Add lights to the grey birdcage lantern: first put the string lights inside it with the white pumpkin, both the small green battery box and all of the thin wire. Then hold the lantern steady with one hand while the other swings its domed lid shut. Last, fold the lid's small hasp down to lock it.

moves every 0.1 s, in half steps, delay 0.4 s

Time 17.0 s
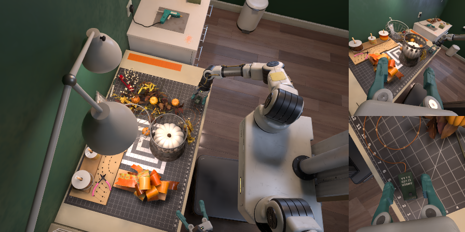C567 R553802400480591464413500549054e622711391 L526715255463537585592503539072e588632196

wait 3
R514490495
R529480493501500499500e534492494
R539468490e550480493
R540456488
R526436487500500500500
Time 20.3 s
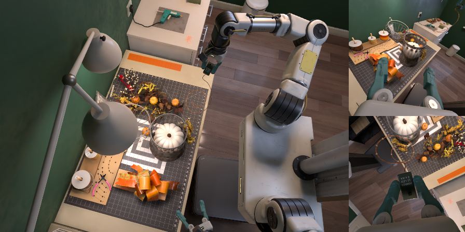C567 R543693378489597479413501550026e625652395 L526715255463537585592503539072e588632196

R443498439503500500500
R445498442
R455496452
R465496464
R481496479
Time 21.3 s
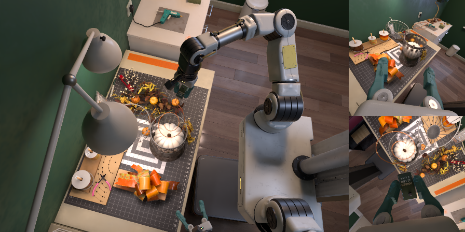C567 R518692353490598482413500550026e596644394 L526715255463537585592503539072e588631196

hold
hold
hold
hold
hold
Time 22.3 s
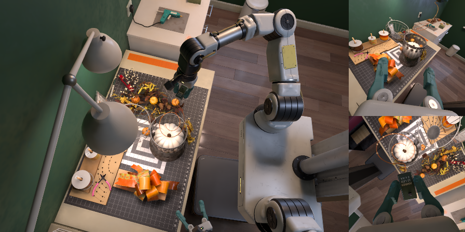C567 R518692353490598482413500550026e596644394 L526715255463537585592503539072e588631196

R497532505
R496552504
R497560503
R499566499500500503500
R500566497
R502566493497500503500
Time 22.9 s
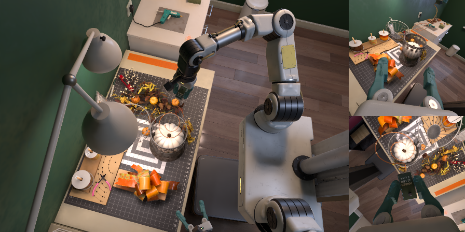C567 R517698354490598482413501550026e595646394 L526715255463537585592503539072e588631196

R499564490
R498564486496500504500
R497562481494500505500
R494560476491500505500
R493558471491500505500
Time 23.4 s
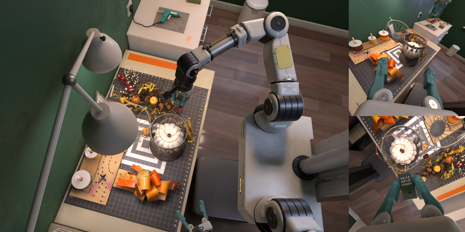C567 R517714353489597481413500550026e592651397 L526715255463537585592503539072e588631196

R492556467490500506500
R492556467490500506500
R493558468490500506500
R496560474493502507500
R498558483496502504500
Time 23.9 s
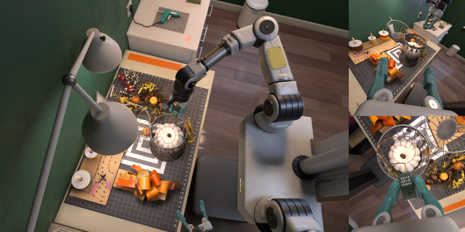C567 R515731346485595474413500550026e587659398 L526715255463537585592503539072e588631196

R500556492497500503500
R501556499
R503554503
R504548504
R505538506
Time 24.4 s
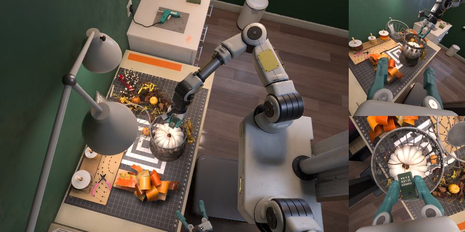C567 R513746341482593468413500550026e582667398 L526715255463537585592503539072e588631196

R507528505
R505520503500500500510
R504512502
hold
hold
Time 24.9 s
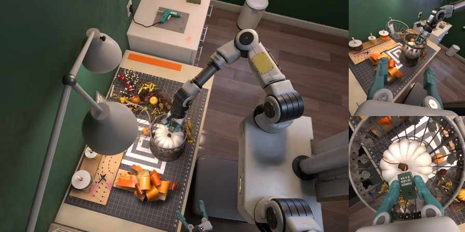C567 R513757341482593468413500550026e580673398 L526715255463537585592503539072e588631196

hold
hold
hold
hold
hold
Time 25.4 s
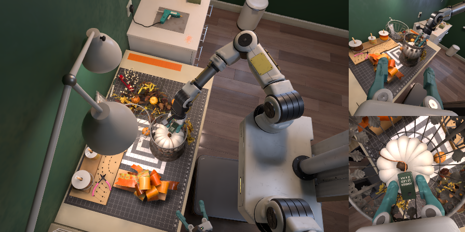C567 R514760342482593468413500550036e580674398 L526715255463537585592503539072e588632196

hold
R503498500
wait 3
R503480500 L502510514500498500496
R504456502 L503526530500498500488
R503428503 L501542550503496500500
R503410503 L501556564503494500478
R493396504503502503500 L500566575503492500500
R478392509507506505500e519452497 L501572582503492500490
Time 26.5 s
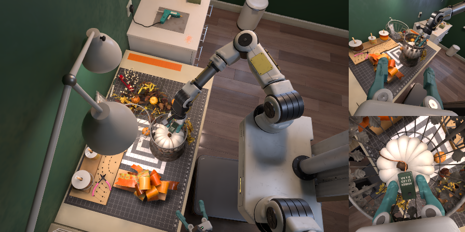C567 R514756342482593468413500550036e581672398 L526717258462537585592503539072e587635193

R451402517511512509500e497454487 L501574585501492499500
R424420522516520512500e472456477 L502574587501492499489
R406438527520524517500 L501572585500492500500
R398448529522524518497 L499574586501492501490
R395466532523526520500 L499574586503492500500
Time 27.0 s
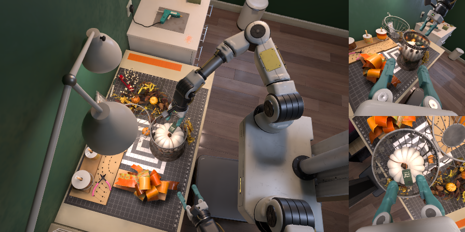C567 R511734344478593471415496552036e585659397 L525732274458534584590502544041e583672179

R402486531523524520500 L500568581501492499500
R437496519516516515500 L500544554e516572558
Le497524521
R486502505505506506494 L502510509500498500492
R455520513511512509500 L503528530500496500500
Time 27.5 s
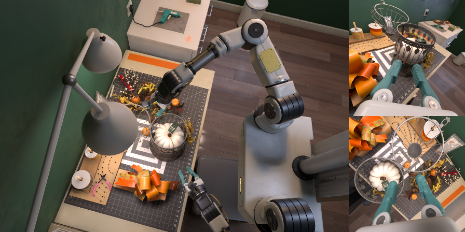C567 R485722351461592496430473566035e572652388 L525753298452531582587501550021e595720194

R431532521516518512500 L500542548501496499500e503546551
R448526517514512509500 L498532537e490528531
L501512513500498500500e480500502
R500498500 Le478490487
R500498500501502501496 L504498499501500501497e477490489
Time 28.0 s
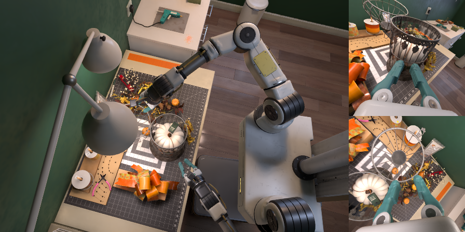C567 R474725354454589508439462570027e564654383 L525760306450531581585500552013e596729202

R474516507505508506500 L501506510e486504505
R445536517512514511494 L499516520500498500500e496516520
R438538518513514512500 L500514518
R455528513511512509500
R478510506 L503500500
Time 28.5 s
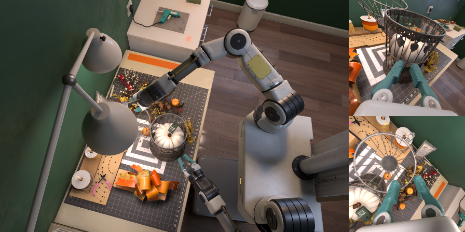C567 R470728356452587513443458570027e561655381 L525762309450531581585500553013e591728202

R494502502503502503500
R501498501
R503498500501500501500
R501498499
hold
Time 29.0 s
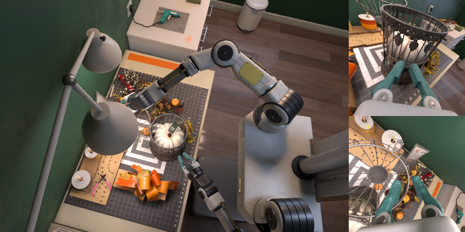C567 R460734359449583523451450571021e553661375 L524764311449531580584500554010e592730205

hold
hold
hold
hold
L504498499
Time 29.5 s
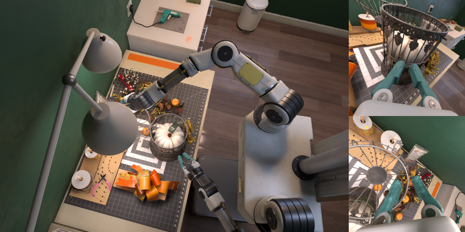C567 R460734359448582524451449571021e553661375 L524764311449531580584500554010e592730205

hold
hold
L501498499
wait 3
Le490496495
Le483492493
L501498501e481492493
L492502509e477502504
L485504522e471508515
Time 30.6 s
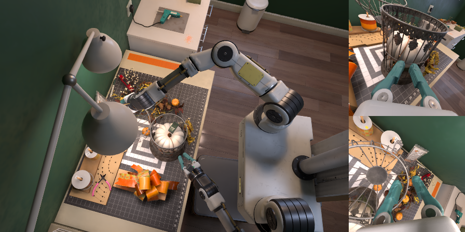C567 R460734359448582524451449571021e553661375 L525764311449531580584500554010e591730204

L486504520e471506512
Le476496500
Le478492493
R499504501 L498498504
R488518505 L492502515
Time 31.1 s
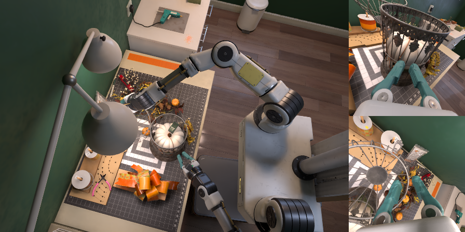C567 R460734359448582524451449571021e553661375 L522765314449531580584500554010e585730205

R484524506 L489504521e476504516
R490516504 Le471496507
L498500504e473490497
R503498500500500500497 Le476488494
R493508504500500500497 L497500505
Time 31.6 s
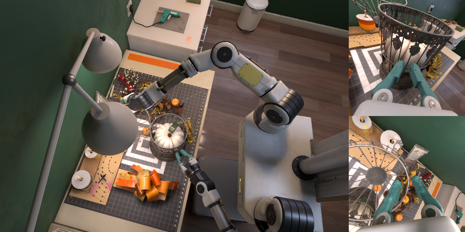C567 R458737359449582524451449571021e552664374 L521765316449531580584500554010e580730206

R483526507500500500497 L494502514
R480534507500500500497 L494502514
R484528509
R491516505 L500500503
hold
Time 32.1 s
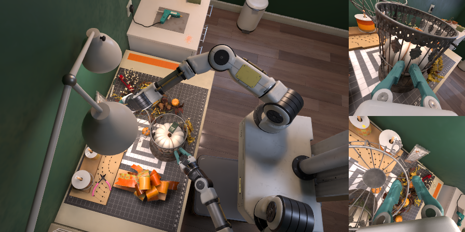C567 R456739360449583524451449571021e550667373 L520766318449531580584500554010e575729207

hold
R501498499500500500482 L500500503500500500490
hold
R501498501
hold
